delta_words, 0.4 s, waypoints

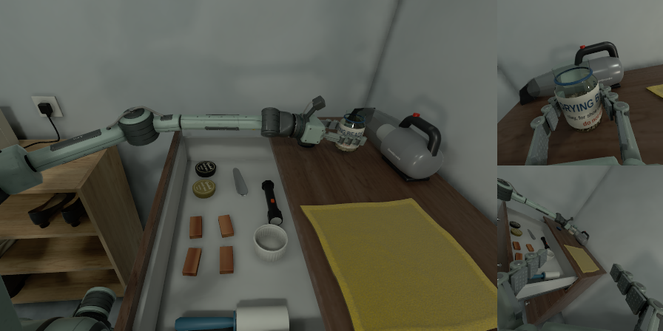R -155 208 12, 64 7 77, 71 -44 -55, 116. L 304 335 627, 97 18 16, 16 1 -99, 63. Camera 582, 2 59 81, 100 -4 0

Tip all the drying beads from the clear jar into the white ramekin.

R left 1 tipaway 0 L left 64 up 36 near 41 tipaway 3 cw 13 tipleft 2 close 5
